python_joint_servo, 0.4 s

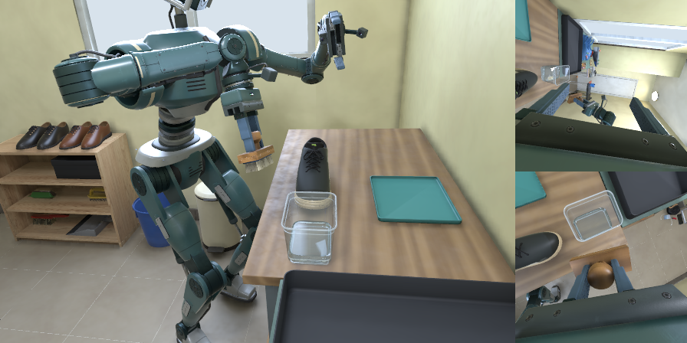R joints 103 50 -91 117 -100 92 47, 464 -212 224, 33 -12 -94, 28 -94 22, 37. L joints 46 58 -19 122 -84 47 74, 474 152 389, 55 -82 -16, -2 -20 98, 110. Torso joints 373. Base. Camera 977 -803 517, -59 69 -42, 78 63 -7
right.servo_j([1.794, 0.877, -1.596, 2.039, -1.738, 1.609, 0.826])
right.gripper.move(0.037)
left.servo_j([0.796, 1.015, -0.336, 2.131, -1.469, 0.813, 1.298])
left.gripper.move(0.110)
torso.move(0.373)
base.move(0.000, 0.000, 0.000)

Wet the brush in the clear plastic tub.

right.servo_j([1.794, 0.880, -1.595, 2.040, -1.739, 1.607, 0.825])
right.gripper.move(0.000)
left.servo_j([0.798, 1.014, -0.339, 2.131, -1.473, 0.814, 1.302])
base.move(-0.029, 0.056, 0.114)
